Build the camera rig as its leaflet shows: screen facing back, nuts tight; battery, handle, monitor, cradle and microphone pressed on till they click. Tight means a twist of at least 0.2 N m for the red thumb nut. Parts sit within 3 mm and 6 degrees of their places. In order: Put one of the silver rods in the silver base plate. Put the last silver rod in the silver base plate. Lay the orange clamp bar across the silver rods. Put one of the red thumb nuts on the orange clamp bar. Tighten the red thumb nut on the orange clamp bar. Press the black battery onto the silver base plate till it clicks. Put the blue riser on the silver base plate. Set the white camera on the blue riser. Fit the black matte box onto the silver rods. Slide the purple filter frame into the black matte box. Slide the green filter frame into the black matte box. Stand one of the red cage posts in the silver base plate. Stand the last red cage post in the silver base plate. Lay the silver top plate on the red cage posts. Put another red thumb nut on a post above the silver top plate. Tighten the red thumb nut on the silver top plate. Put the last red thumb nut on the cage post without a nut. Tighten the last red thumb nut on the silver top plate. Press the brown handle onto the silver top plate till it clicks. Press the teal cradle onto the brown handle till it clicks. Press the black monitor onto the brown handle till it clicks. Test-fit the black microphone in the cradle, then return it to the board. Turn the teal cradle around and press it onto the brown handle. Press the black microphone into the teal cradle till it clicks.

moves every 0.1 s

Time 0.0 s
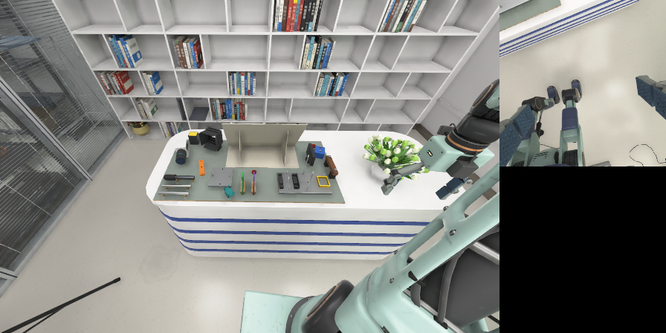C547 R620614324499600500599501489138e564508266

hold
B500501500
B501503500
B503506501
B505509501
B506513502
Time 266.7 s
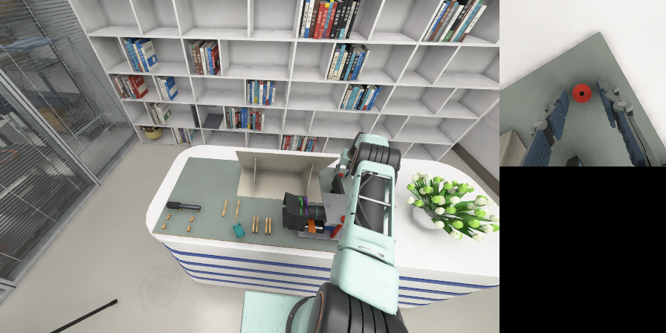C547 R628691413509597524593500464045e581586328

hold
R500500500500499500469
R500500500
hold
hold
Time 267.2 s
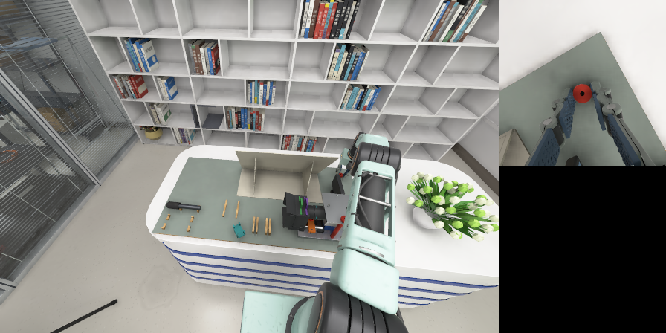C547 R628691413509597524593500464026e582586328

hold
hold
hold
hold
R500491500
R500479500
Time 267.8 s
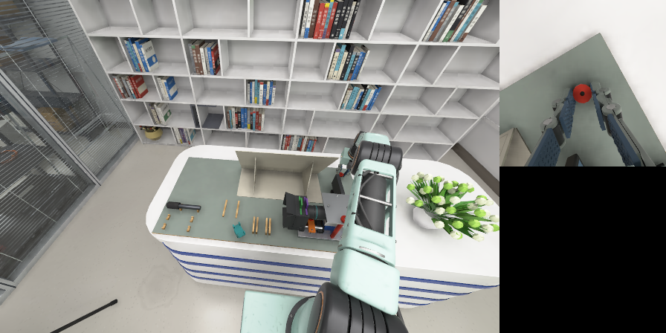C547 R628688413509597524593500464026e581584327

R500463500500498500500
R499454499499497500500
R500447498499497500500
R500447495499497501500
R501448488500497501500e495460488
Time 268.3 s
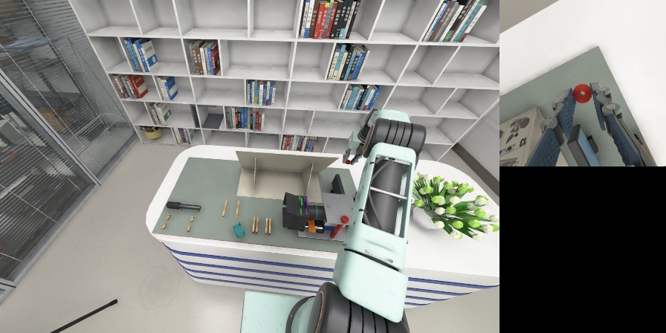C547 R628662411507597525595501469026e580567324

R501452480500496500500e494456484
R501460468499496500500
R502470458499496500500
R502483451499496501500
R499493448499496501500
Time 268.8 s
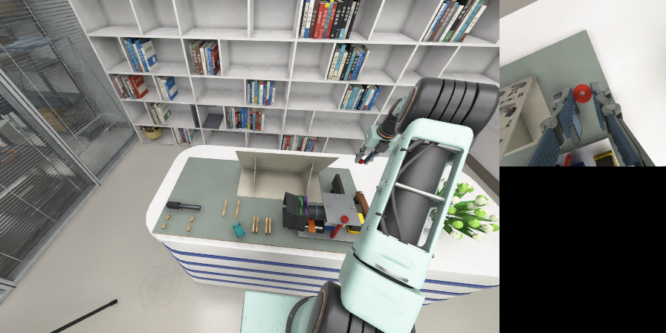C546 R628645390506596526597500477026e578541311

R492499448499496500500
R484500449499496500500
R474500453499496501500
R466500459499497501500
R458501466499497501500
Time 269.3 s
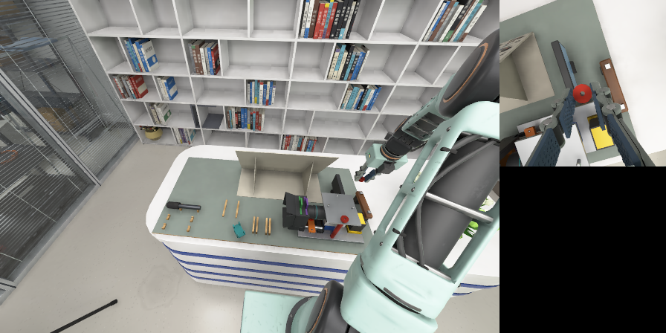C546 R615645365504596526599500483026e573523294

R454501473499497500500
R454502477499497500500
R458503479
R468505484499498501500
R479506490499497501500
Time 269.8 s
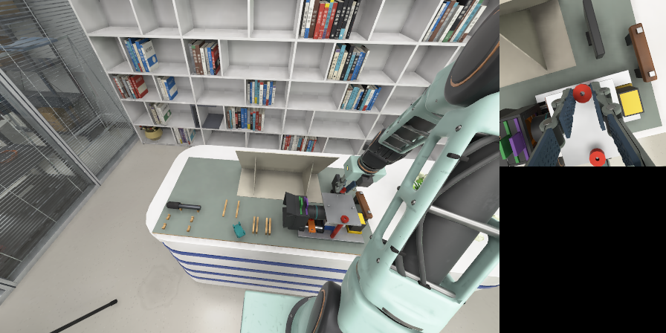C546 R594647354503597526599500488026e563514285

R491505496
hold
hold
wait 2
R500502500
R501505500
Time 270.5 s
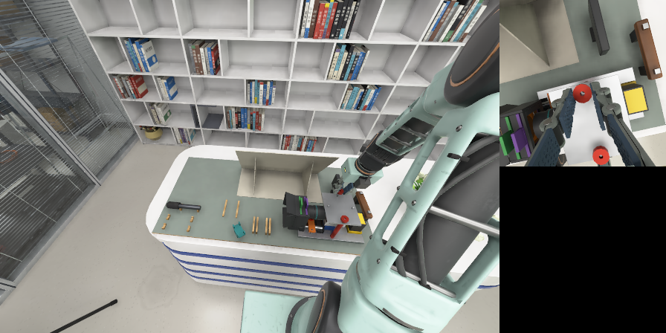C546 R592648353503597525599500489026e563514285

R501506500
R500506500
R499506499
R500506500
R500505500
